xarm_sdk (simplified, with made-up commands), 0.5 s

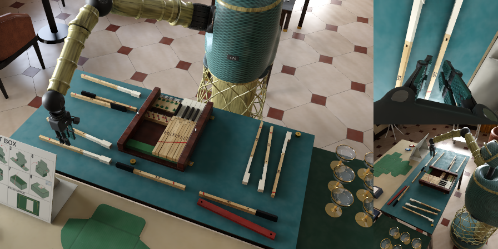R 819 -622 867, -1 0 -100, 100 -9 -1, 26. Base. Camera 1642 158 2050, -66 -18 -73, -28 96 2
arm.set_servo_cartesian([819.3, -622.2, 866.8, -179.5, 0.2, 84.6])
arm.set_gripper_position(200)
base.move(0.0, 0.0, 0.0)

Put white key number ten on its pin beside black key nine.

arm.set_servo_cartesian([825.6, -637.6, 829.8, -179.4, 0.2, 84.7])
base.move(-0.1, 0.0, 0.0)
